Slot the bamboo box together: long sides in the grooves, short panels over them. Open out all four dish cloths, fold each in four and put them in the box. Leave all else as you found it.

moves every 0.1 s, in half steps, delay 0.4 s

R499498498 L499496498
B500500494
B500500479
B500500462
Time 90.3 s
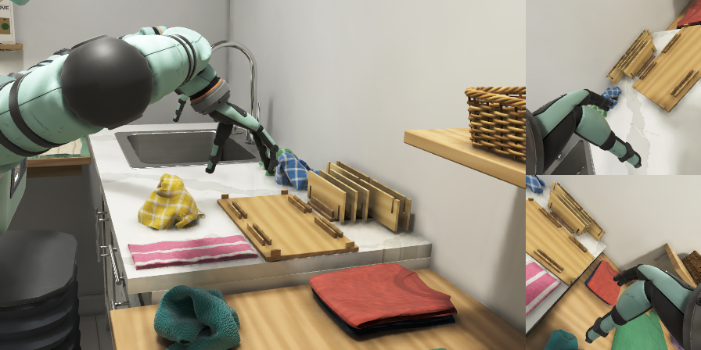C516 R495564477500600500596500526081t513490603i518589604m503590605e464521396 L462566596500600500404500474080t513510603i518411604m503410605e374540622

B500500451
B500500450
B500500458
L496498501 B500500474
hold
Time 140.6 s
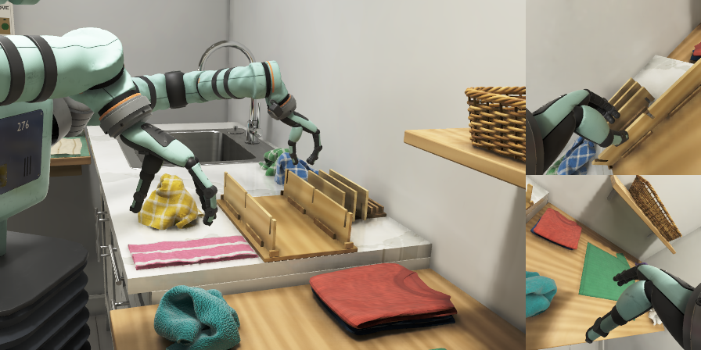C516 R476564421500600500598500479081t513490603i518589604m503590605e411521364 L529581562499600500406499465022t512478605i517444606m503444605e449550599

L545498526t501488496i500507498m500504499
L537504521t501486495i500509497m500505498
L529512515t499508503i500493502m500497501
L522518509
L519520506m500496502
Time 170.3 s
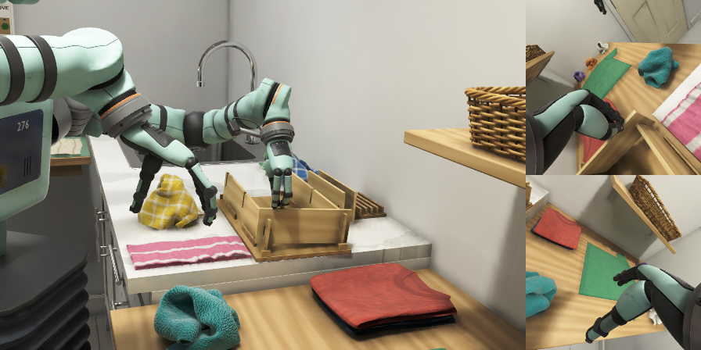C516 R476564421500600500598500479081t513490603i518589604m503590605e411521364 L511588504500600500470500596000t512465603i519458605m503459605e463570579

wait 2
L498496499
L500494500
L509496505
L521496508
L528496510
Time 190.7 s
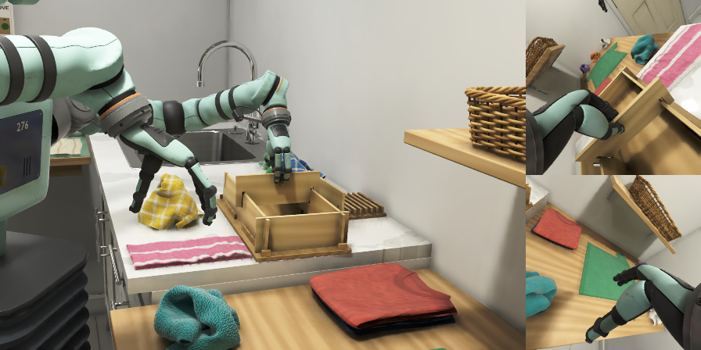C516 R476564421500600500598500479081t513490603i518589604m503590605e411521364 L512588545502600498468503595000t512467604i518455605m503454605e445568600

L498508499
L498506499
hold
L498504499
hold
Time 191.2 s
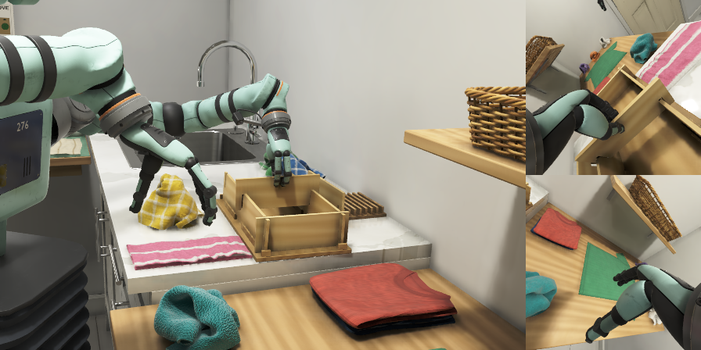C516 R476564421500600500598500479081t513490603i518589604m503590605e411521364 L512589544502600498468503595000t512467604i518455605m503454605e445569600

hold
L498504499
L498506499
L498508499
L498510499
L498510499
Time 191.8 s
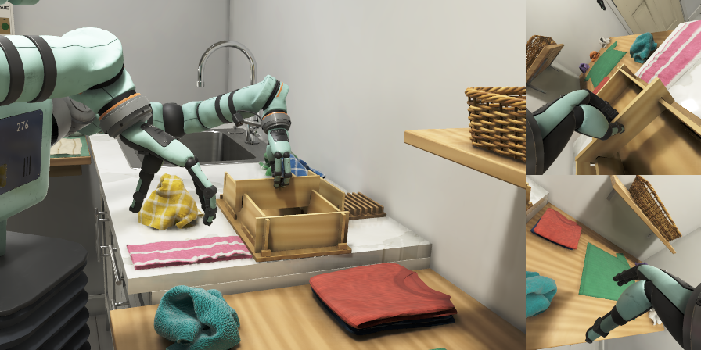C516 R476564421500600500598500479081t513490603i518589604m503590605e411521364 L512590544502600498468503595000t512467604i518455605m503454605e445569600

L498508499
L496508499
L496510499
L496514499
L496514499
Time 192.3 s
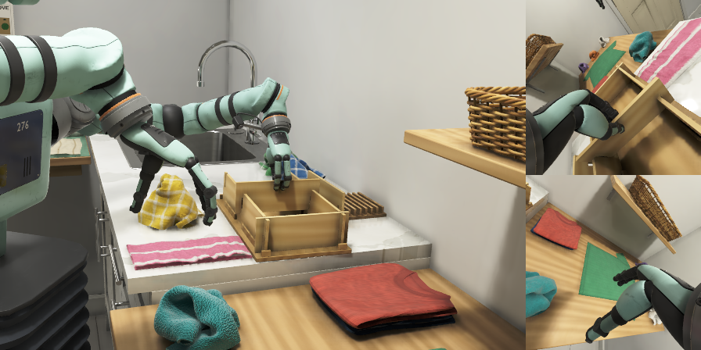C516 R476564421500600500598500479081t513490603i518589604m503590605e411521364 L512592545502600498468503595000t512467604i518455605m503454605e445570600

L498514499
L498510499
L498510499
L498510499
L498508499
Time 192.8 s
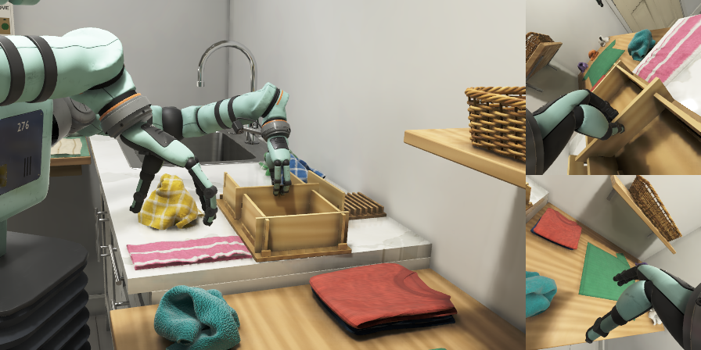C516 R476564421500600500598500479081t513490603i518589604m503590605e411521364 L512595544502600498468503595000t512467604i518455605m503454605e444572600

L498510499
L498512499
L498512499
L498514499
L498516499
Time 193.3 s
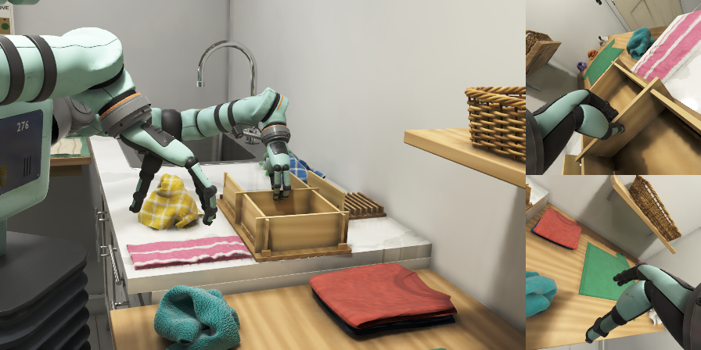C516 R476564421500600500598500479081t513490603i518589604m503590605e411521364 L512597544502600498468503595000t512467604i518455605m503454605e444573600

Li498521489m501511495
hold
hold
Lt503482492i499511495m502506497
L500510500t501500500i500501500m501501500
L500508500t500501500i500499500m501499500
